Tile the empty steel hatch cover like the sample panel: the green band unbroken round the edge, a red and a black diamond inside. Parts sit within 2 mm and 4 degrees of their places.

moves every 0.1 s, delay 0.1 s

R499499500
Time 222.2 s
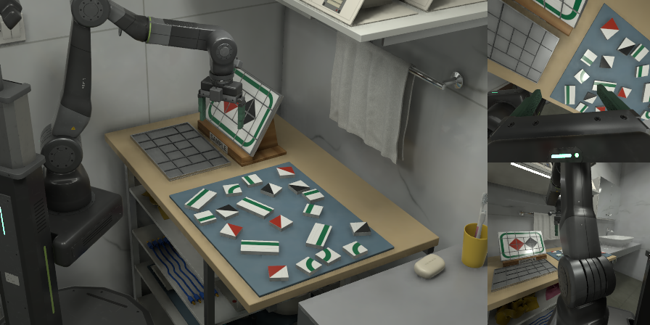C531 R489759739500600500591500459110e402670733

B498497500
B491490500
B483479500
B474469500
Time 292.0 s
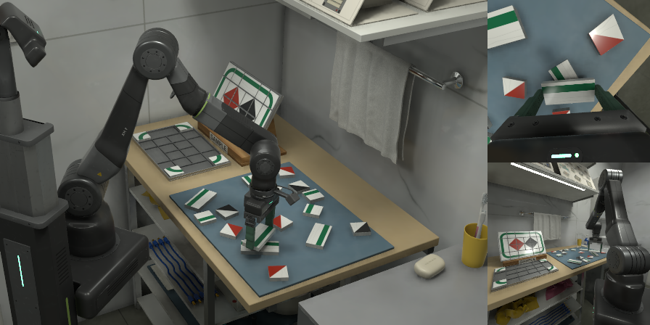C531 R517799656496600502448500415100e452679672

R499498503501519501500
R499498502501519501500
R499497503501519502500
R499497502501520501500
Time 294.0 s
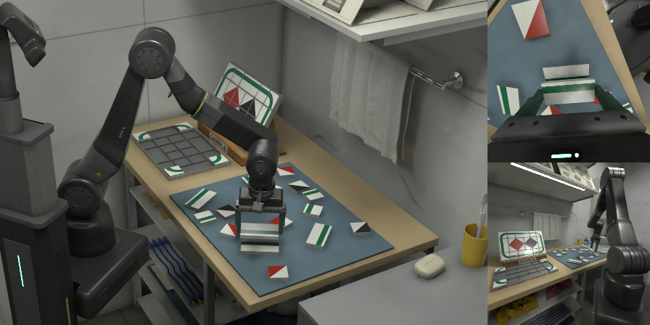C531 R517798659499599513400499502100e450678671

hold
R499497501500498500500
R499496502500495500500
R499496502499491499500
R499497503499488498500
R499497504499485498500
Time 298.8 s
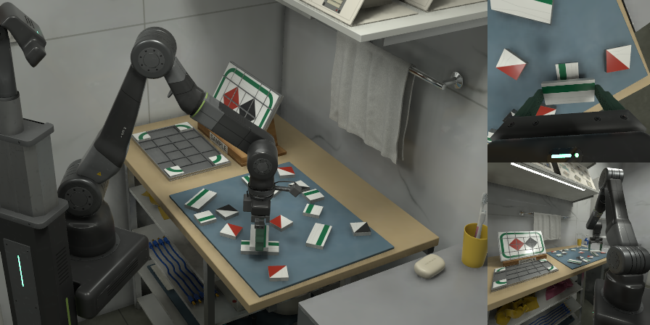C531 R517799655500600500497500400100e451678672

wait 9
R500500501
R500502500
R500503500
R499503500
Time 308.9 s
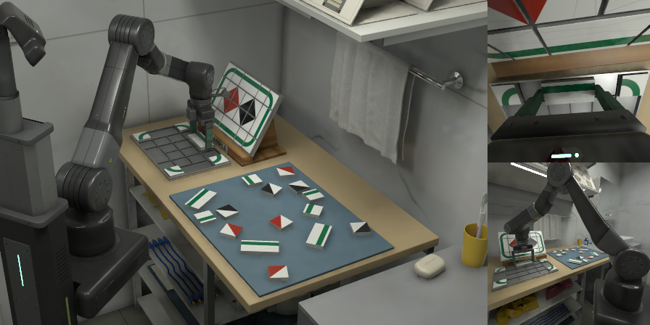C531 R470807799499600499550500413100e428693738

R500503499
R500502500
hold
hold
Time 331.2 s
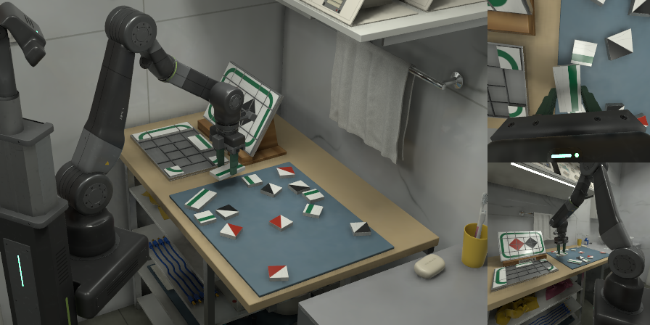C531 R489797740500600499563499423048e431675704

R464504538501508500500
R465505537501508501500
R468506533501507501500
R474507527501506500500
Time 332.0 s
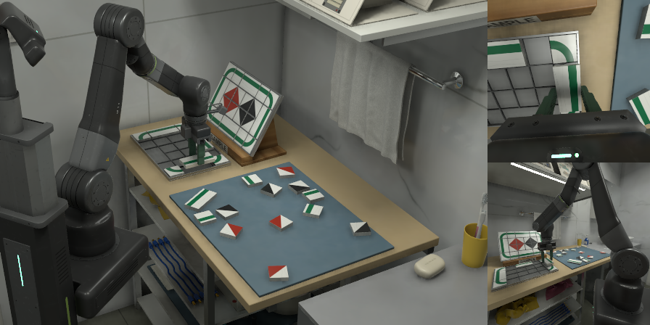C531 R469803761500600500549500413048e424677715

hold
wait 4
R500499498
hold
R500499499
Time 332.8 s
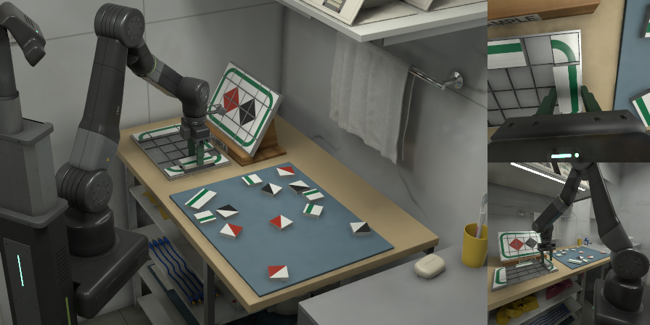C531 R469803761500600500550500413048e424677715

hold
hold
R500501499
R500504499
R499506500
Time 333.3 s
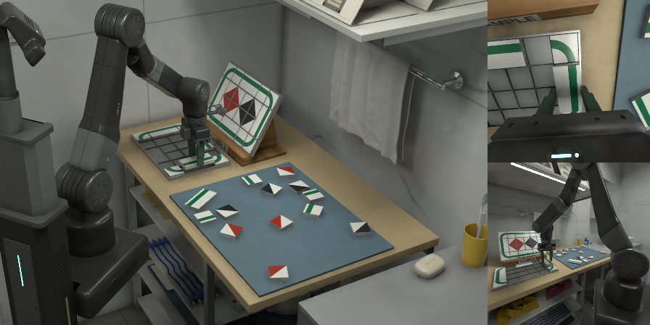C531 R469804761500600500550500413048e425678716

R499506500
R499505500
R500504499
R500503499
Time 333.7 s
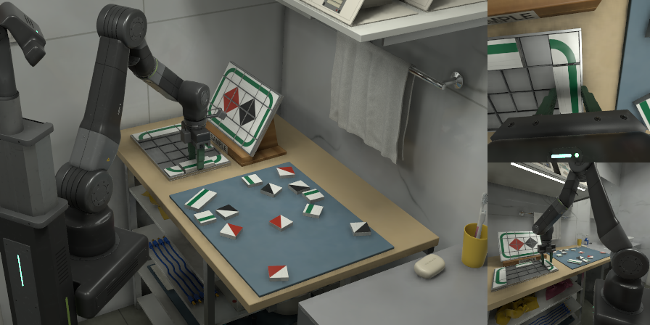C531 R469807761500600500550500413048e425679717

R500502499
R499501499
R499501499500500501500
hold
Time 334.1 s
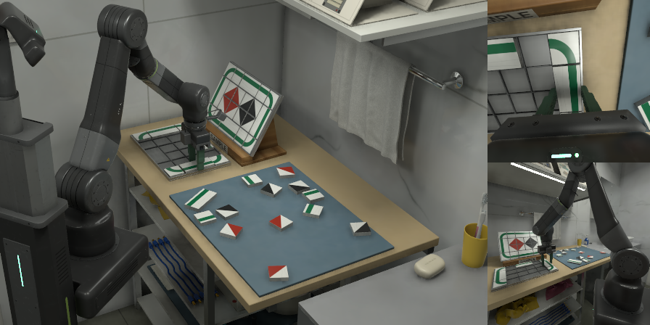C531 R469808761500600500550500413048e426679718

R500499500
R500499500500500500510
hold
hold
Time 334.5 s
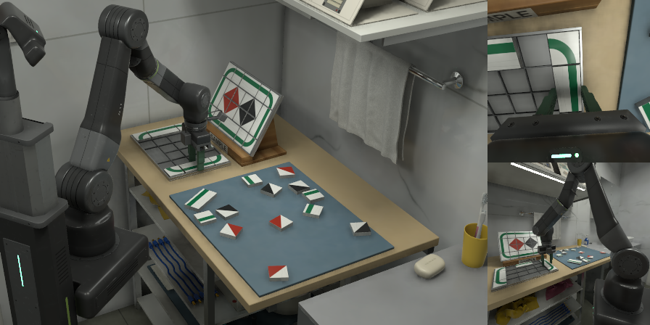C531 R469808761499600500550500413048e426679718

hold
R499499499
R499493499
R499485498
R500479490500497500500
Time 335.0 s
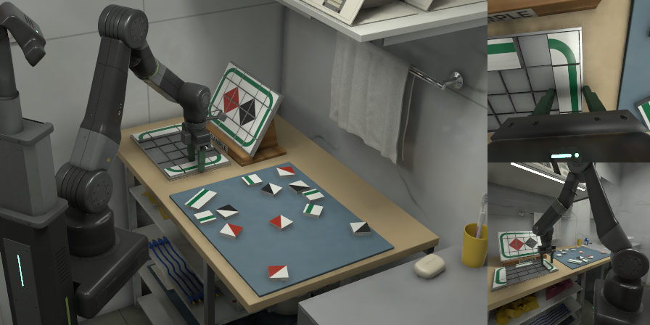C531 R469806761499600500550500413058e425678716

R502477481500494500500
R503480468500491500500
R504485459500488500500
R505489454500486500500
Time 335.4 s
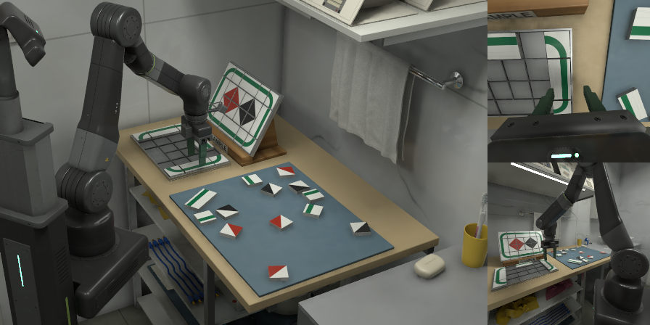C531 R470798751499600500558500419058e422673705

R505493453500485499500
R505497452500485499500
R504500452499485500500
R505503454499486500500
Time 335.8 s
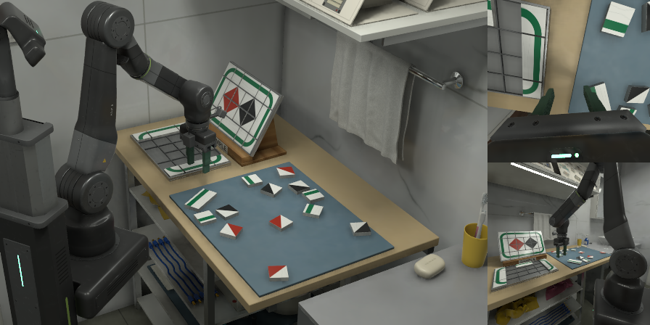C531 R473795731500600501575501434058e419670693

R505507457499487500500
R503510464499489500500
R502513473500492499500
R501513484500495499500
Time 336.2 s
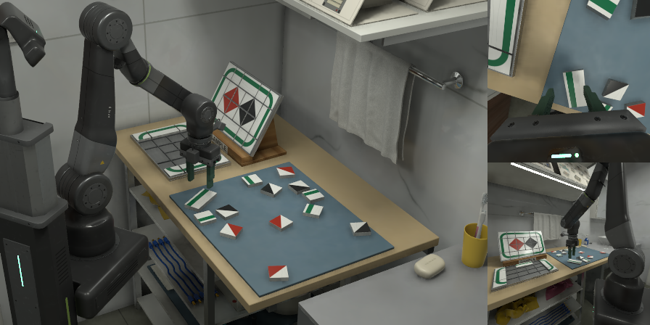C531 R475798716499600500585501447058e420669690

R501512492
R500511497499499500500
R500510499
R499508500
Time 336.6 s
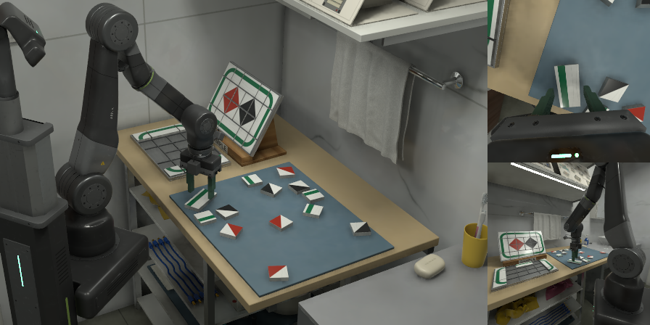C531 R475803711500600500587500451058e424670691

R499507500
R500505500
R500504500
hold
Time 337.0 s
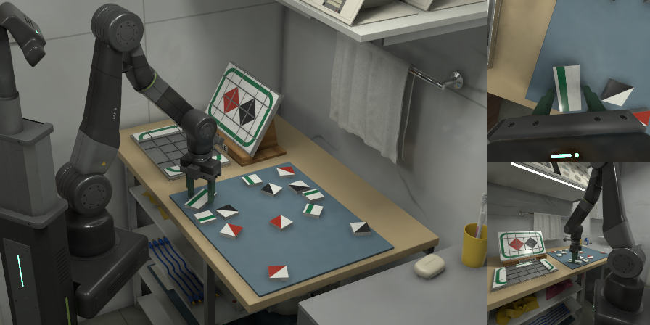C531 R475807711500600500587500451058e427671694

hold
hold
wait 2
R499500501
hold
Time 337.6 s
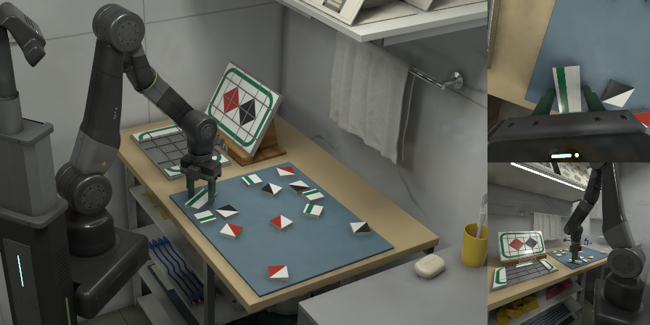C531 R475807711500600500587500451058e427671694

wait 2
R499499500500500500460
R499499500500500500460
R500500500500500500460
R500500500500500500460
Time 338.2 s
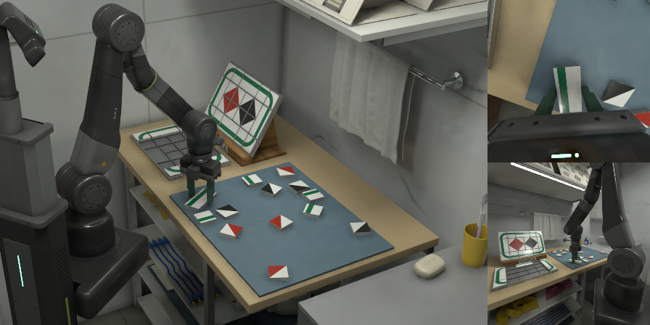C531 R475807711500600500587500451047e427671694

R500500500500500500490
R500500500500500500490
R499496500500500500490
R499488500
R496481505500498500500
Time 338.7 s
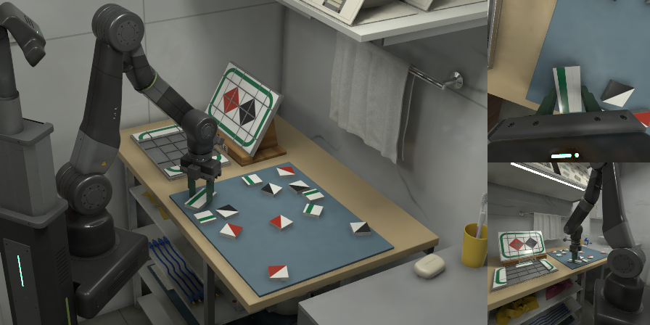C531 R475805711500600500587500451048e425671692

R491479516500493500500
R484481528500488500500
R479486537500484500500
R476490542500482500500
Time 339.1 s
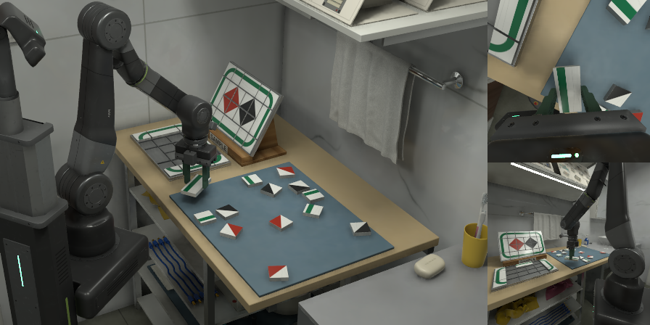C531 R470798720500600500593500462048e419669690

R475493545501481500500
R475496545501481500500
R476498545501481501500
R476499544500481501500
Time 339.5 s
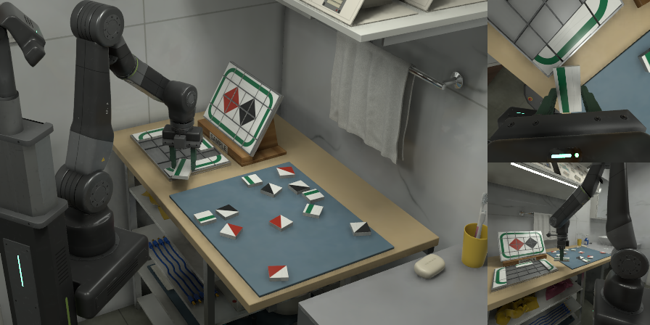C531 R458795741500600500600500493048e414669696

R476500544500480500500
R475501544501480500500
R475503544501481501500
R476505544501482501500
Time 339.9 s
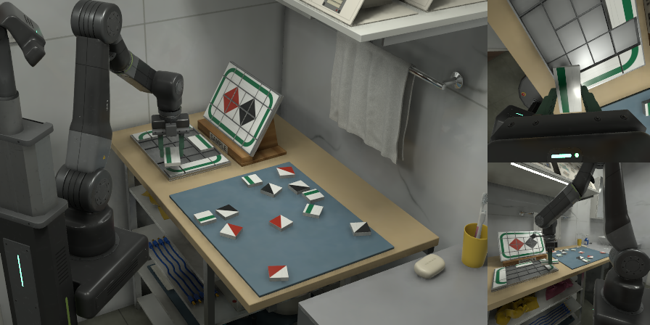C531 R449796757500600500598500518048e412671703

R477506543500482500500
R479508538500483500500
R482510532501486500500
R487511523501490500500
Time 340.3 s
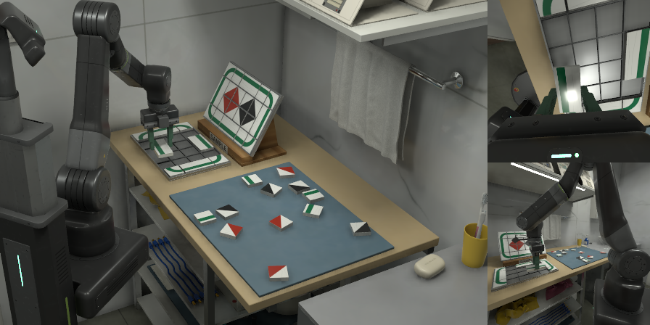C531 R438800776500600500590500544048e409676717

R492510514501494500500
R496508506500497501500
hold
hold
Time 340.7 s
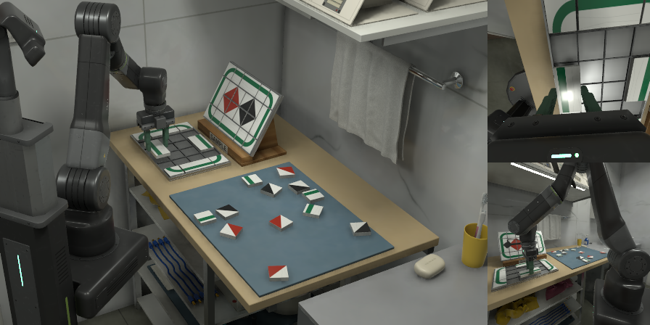C531 R436803780500600499587501549048e409678721

hold
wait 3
R501499499
hold
hold
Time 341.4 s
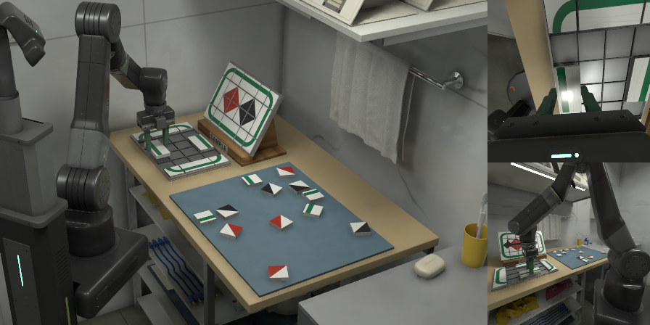C531 R436803780500600500587501549048e409678721

hold
R499501499
R498504499500499499500
R498506499
R499506499
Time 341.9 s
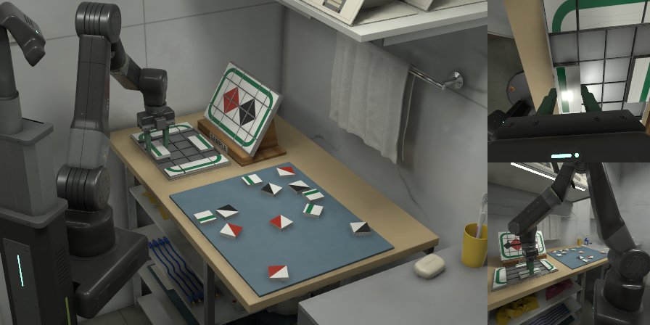C531 R436804780500600500587500550048e409678722

R500505498
R500504499
R500503499
R500502499
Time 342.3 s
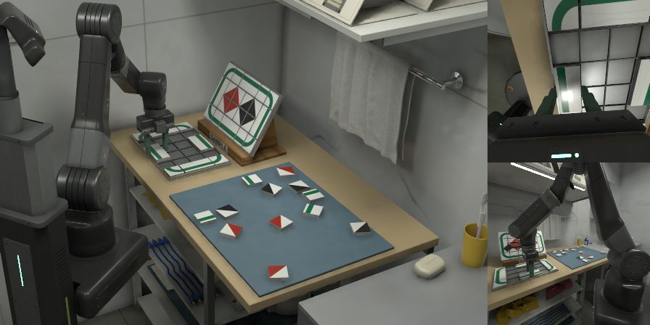C531 R436807780500600499587500550048e409679724

hold
hold
R500495499
R500490499
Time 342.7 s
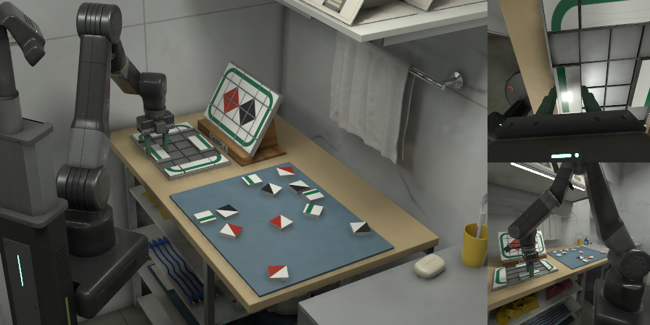C531 R436807780500600499587500550048e409679724

R500488499
R499490499
R499493499
hold
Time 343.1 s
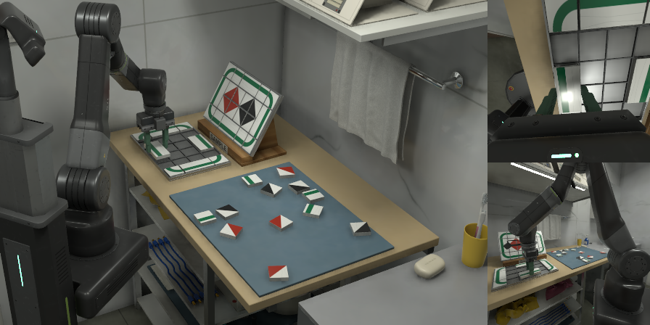C531 R436804779500600499587500550048e409678722

hold
hold
R500502500
R500504500
R500506500
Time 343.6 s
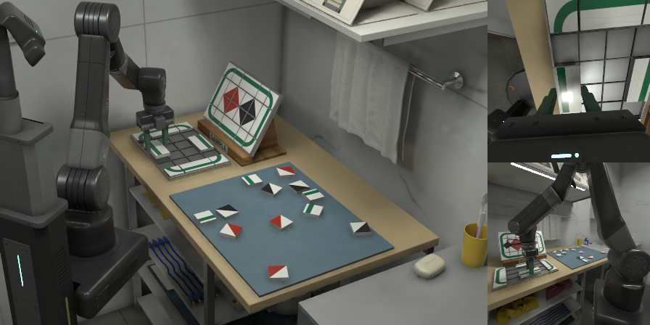C531 R436803780500600499587500550048e409678721

R500506499
R500506499
R500504499
R500503499
